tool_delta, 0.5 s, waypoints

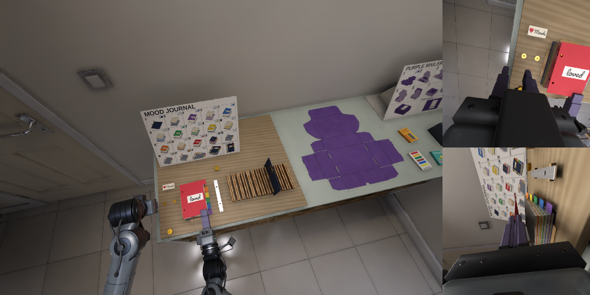R -71 807 117, -22 4 98, 10 100 -2, 0. L -279 743 130, -5 97 25, 98 0 21, 30. Base. Head 0 62. Camera 1689, 0 88 47, 100 0 0

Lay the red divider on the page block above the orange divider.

R501511502500500500499 L500500500 B500500500
